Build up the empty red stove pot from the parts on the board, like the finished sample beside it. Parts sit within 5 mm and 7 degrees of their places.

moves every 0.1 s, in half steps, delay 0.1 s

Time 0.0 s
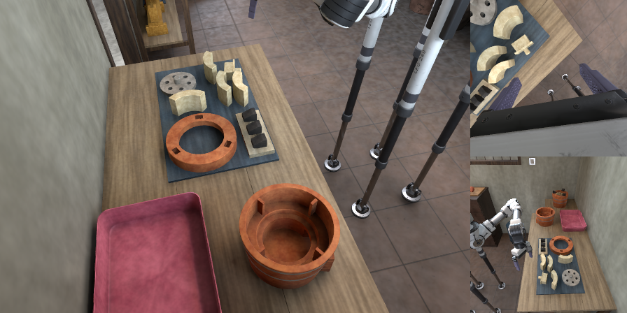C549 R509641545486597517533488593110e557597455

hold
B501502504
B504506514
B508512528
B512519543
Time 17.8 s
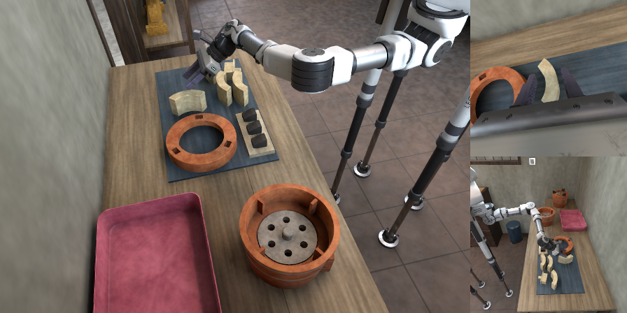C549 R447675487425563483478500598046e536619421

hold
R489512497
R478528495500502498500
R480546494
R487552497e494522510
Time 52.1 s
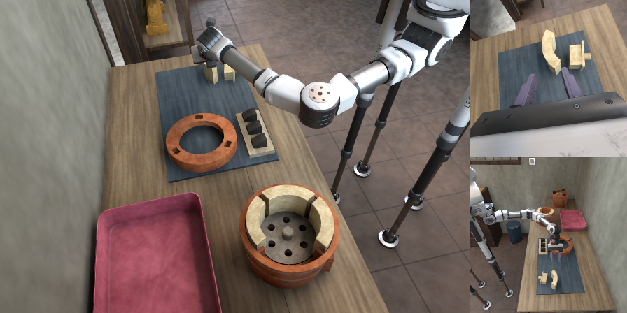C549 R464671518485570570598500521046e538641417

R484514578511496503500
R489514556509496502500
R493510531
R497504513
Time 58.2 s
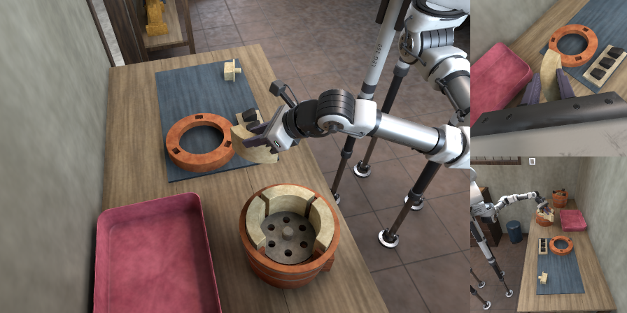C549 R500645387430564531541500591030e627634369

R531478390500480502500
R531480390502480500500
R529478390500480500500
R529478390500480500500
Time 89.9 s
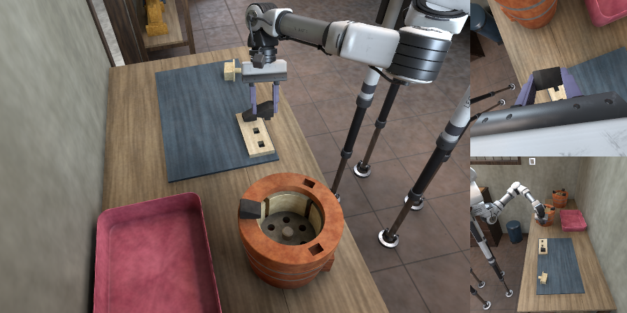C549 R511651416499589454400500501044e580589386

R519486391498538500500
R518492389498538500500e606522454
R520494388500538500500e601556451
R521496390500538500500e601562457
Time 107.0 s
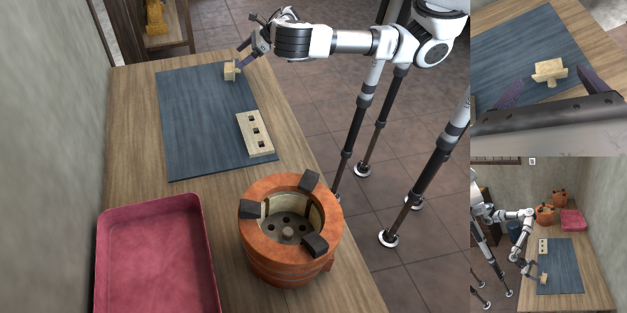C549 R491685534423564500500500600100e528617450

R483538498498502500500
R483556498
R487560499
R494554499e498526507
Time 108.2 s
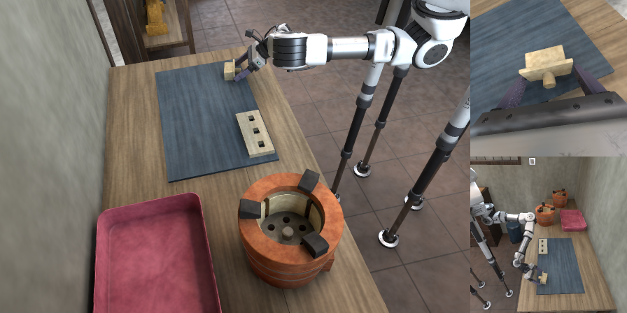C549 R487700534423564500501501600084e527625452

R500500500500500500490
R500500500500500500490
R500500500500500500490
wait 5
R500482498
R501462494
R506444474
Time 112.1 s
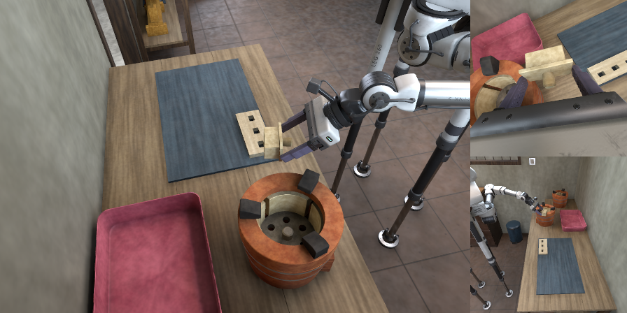C549 R521646384424565503504500600083e656606380

R572470413
R577472418
R581472419500502500500
R584474422
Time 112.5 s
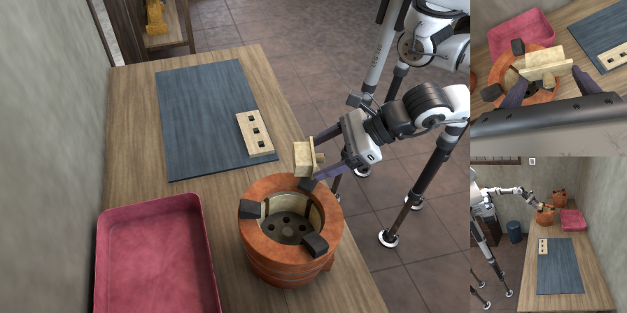C549 R537640367424565504505500600083e668616385

R587480426
R590488429
R593498432
R585514443
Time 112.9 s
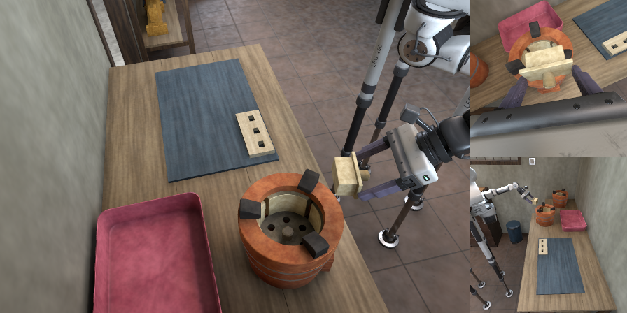C549 R555637352424564504505500600083e677624391

R570534456
R543560475
R520582489
R503602497
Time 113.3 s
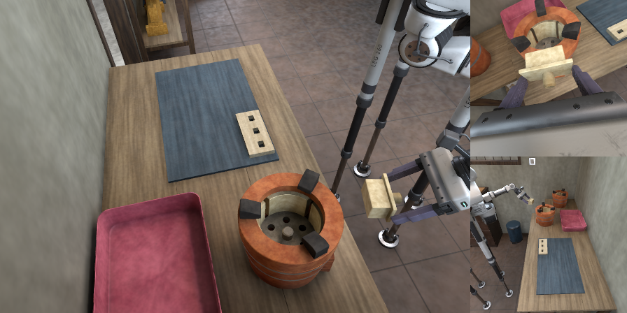C549 R566648346424564504505500600083e681633395

R500612500
R500616500
R500616500
R500616500
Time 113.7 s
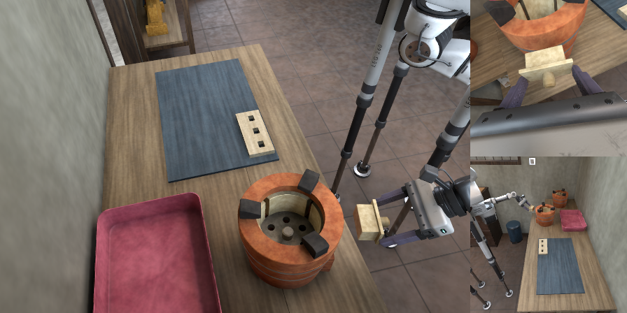C549 R565672346424564504505500600083e682646398

R498616500
R494606501
R486588501
R476558502
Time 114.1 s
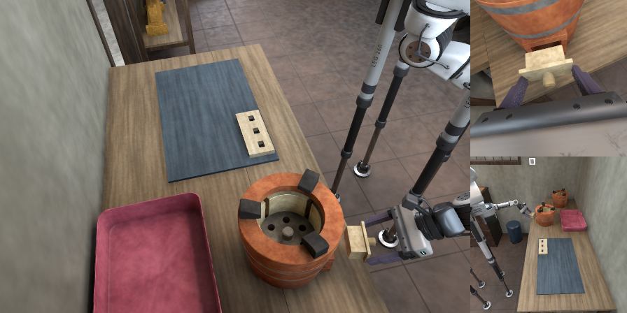C549 R564694346423564504505500600083e679657400

R472530503
R480508503
hold
hold
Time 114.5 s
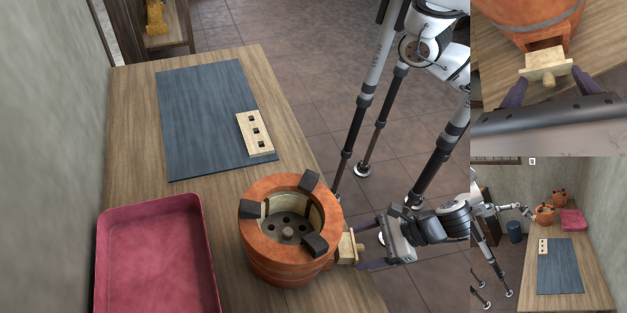C549 R560698346424564504505500600083e677658398

R500498500
hold
R495496503500502502500
R491494504
R488496503499500502500
R490498502499500502500
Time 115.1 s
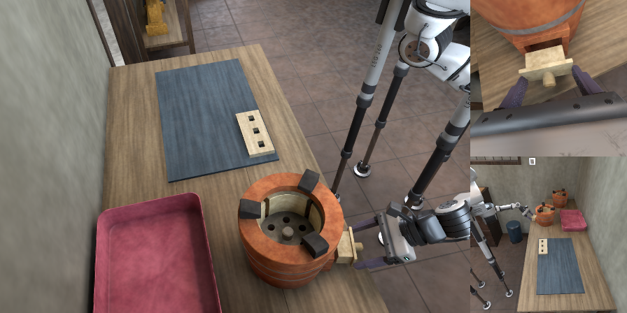C549 R559697347423564505506500600083e676658398

R494498501
hold
hold
hold
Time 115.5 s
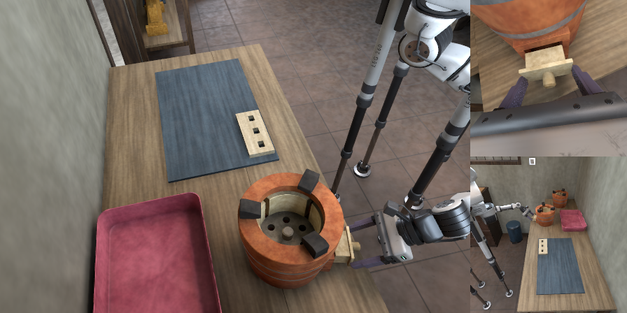C549 R558697347423563505506500600083e676659397

R492498502
R484498502
R478500501
R474500502
R470498503500500500500
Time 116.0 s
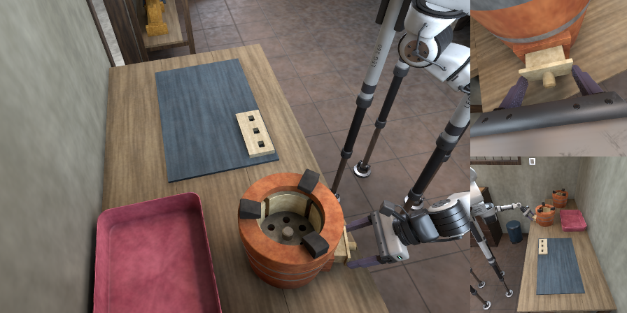C549 R554697347423563505506500600083e674658395

R470498503
R474500502
R482500500
R490500500
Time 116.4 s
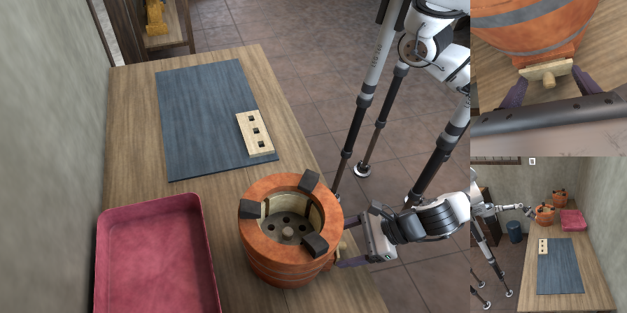C549 R548697348423564505506500600083e670658392

hold
R500500500
hold
R500500500500500500515
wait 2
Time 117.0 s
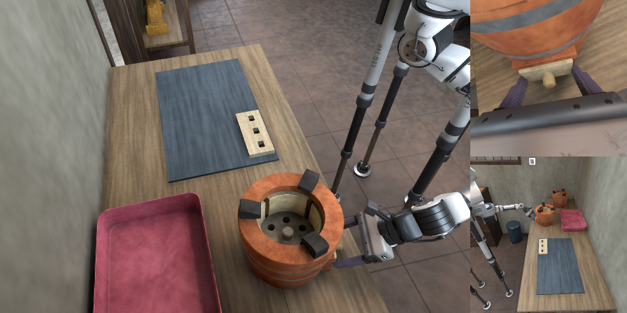C549 R548697348423564504505500600083e670658392

hold
hold
hold
R504500499
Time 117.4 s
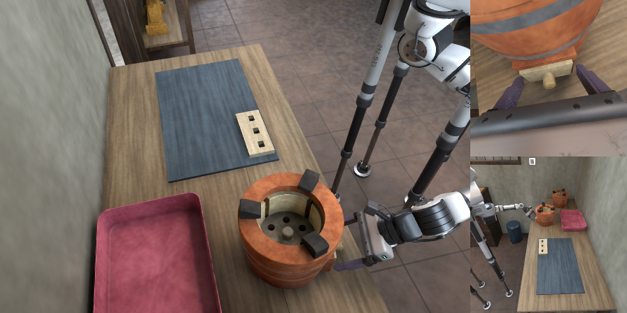C549 R548697348423564504506500600098e670658392

R518492500
R534480498
R544456496
R545434497
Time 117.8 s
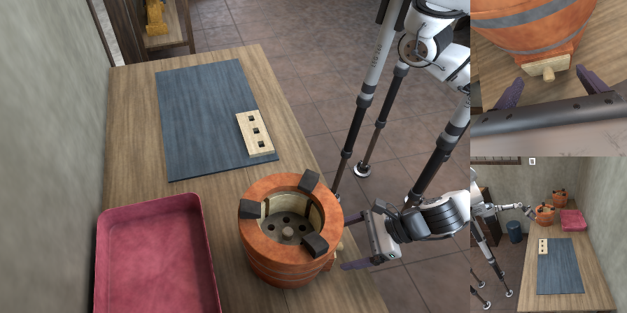C549 R553693347423564504505500600098e674656394

R539418499
R533412498
R524412498
R520416499
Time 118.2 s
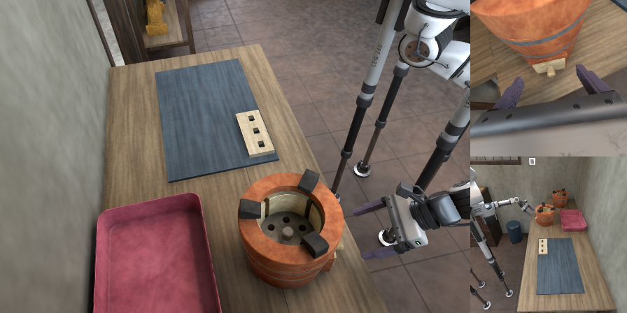C549 R561676347423564504505500600098e679647396

R514432499
R508452500
R504476499
hold
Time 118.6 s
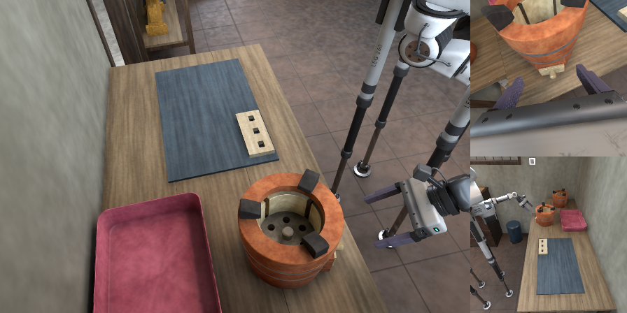C549 R563665347423564504506500600098e681642396

hold
hold
hold
hold
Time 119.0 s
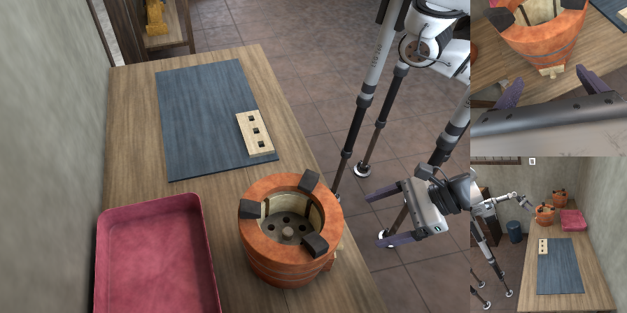C549 R563665347423564504506500600098e681642396

hold
hold
hold
hold
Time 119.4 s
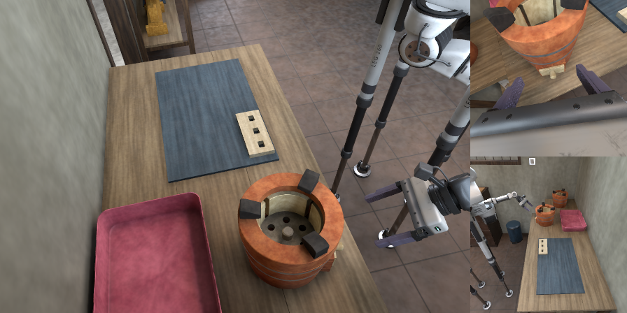C549 R563665347423564504506500600098e681642396

done
